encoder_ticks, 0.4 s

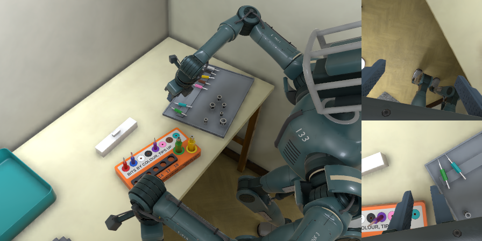R joints 114 38 -109 102 -96 85 98, 524 -210 180, 33 -24 -91, -60 -80 0, 29. L joints 121 54 -108 83 107 -100 42, 490 352 251, 0 0 -100, 26 -97 0, 110. Torso joints 268. Base. Camera 384 666 1060, 8 -65 -76, -99 -13 1
3348,2483,803,3204,954,3020,3167,29,3429,2668,821,2995,3264,907,2531,110,268,0,0,2048

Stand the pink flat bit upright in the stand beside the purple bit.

3327,2659,828,3123,1096,3047,2844,29,3428,2668,821,2996,3263,909,2531,110,269,0,0,2048
